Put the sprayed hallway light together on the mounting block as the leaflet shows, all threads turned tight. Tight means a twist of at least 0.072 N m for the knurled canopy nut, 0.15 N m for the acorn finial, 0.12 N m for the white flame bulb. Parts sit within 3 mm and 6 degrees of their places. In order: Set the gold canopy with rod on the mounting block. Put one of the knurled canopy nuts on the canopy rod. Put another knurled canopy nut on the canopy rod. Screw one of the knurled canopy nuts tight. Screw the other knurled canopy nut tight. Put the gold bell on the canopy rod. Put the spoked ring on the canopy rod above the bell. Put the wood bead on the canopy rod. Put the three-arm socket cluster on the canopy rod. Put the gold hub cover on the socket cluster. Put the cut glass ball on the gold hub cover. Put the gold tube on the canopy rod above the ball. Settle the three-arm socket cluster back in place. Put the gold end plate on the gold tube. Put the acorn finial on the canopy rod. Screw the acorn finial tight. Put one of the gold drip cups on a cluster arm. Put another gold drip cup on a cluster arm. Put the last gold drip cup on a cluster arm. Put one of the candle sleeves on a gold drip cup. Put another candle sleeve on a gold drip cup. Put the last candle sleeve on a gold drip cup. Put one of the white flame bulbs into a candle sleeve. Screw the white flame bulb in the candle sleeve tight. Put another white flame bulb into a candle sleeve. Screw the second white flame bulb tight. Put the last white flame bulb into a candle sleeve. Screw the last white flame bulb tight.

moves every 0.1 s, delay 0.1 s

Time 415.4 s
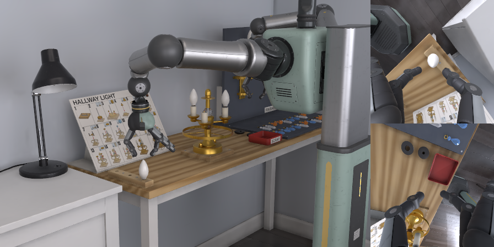C513 R580599841500600499595499467033t500474645i523603629m500524646r477600632e651510836 L465624692504600505400504497043t500531645i523397629m500470646r477399630e487530624

L502524501e496510505
L500521501e496512504
L501518499e497510504
L501514499e497505504
L501509500e498504503
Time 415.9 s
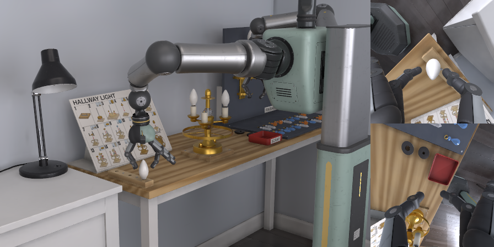C513 R580599841500600499595499467033t500474645i523603629m500524646r477600632e651510836 L465635693505600505400505497043t500531645i523397629m500470646r477399630e485534625

L501505499
hold
hold
L501499500
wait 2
Lt500499500m500501500
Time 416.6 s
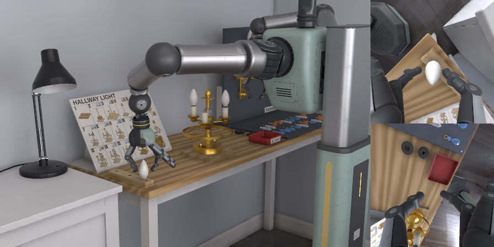C513 R580599841500600499595499467033t500474645i523603629m500524646r477600632e651510836 L465637693504600505400505497042t500531645i523397629m500470646r477399630e485535626

Lt500496500m500505500
Lt500492500m500508500
Lt500499500m500501500
Lt500496500i500501501m500506499r500500499
Lt500493498i500504504m500511497r500503502
L501497500t500490498i500508506m500515496r500506505
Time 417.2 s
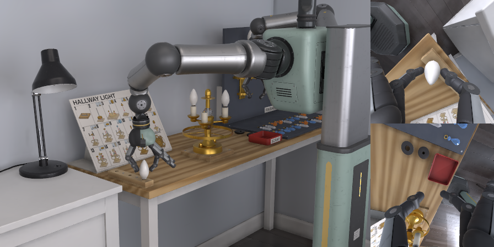C513 R580599841500600499595499467033t500474645i523603629m500524646r477600632e651510836 L465637693504600505400505497030t500525645i523398630m500478646r477402633e485535626

L501488499i500507506r500506504
L502479500t500490497i500506505m500513496r500504503
L506474507500499500500i500507505r500503502
L512473516500497500500
L522473529500495500500
